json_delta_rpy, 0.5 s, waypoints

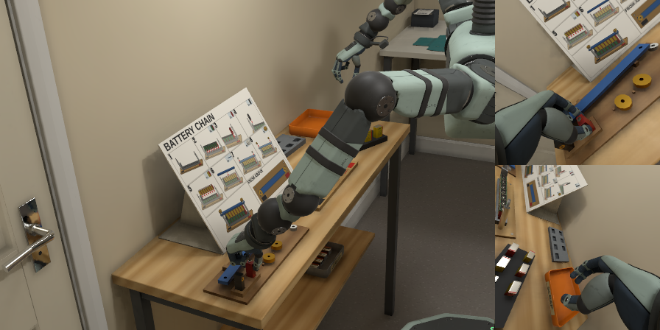R 412 -424 995, 1 -1 -100, 94 34 0, 28, tips 12 19 104, 20 60 106, 6 60 105, -9 34 56. L 530 414 847, -6 -20 -98, -97 24 1, 7, tips 13 -25 105, 13 -52 106, 5 -37 63, -9 -33 56. Base. Camera 204 1479 1623, 26 -86 -43, -97 -25 -7

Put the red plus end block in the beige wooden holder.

{"right": {"position": {"x": 0.3, "y": 0.7, "z": 0.1}, "rotation": {"roll": 0.1, "pitch": 0.0, "yaw": 0.3}, "grip": 0.36, "thumb": {"thumb_x": 0.2, "thumb_y": -0.4, "thumb_z": 0.2}, "middle": {"middle_x": 0.0, "middle_y": 0.1, "middle_z": 0.0}, "ring": {"ring_x": 0.0, "ring_y": 0.0, "ring_z": 0.1}}, "left": {"position": {"x": 2.5, "y": -9.7, "z": 40.0}, "rotation": {"roll": 0.0, "pitch": -0.1, "yaw": -0.8}, "grip": 0.00, "thumb": {"thumb_x": 0.9, "thumb_y": -12.2, "thumb_z": -3.9}, "index": {"index_x": 1.8, "index_y": 12.2, "index_z": -4.8}, "middle": {"middle_x": 0.0, "middle_y": -0.2, "middle_z": -4.7}, "ring": {"ring_x": 0.0, "ring_y": -0.2, "ring_z": -4.5}}, "base": {"forward": 0.4, "left": 0.3, "turn_left": 0.0}}
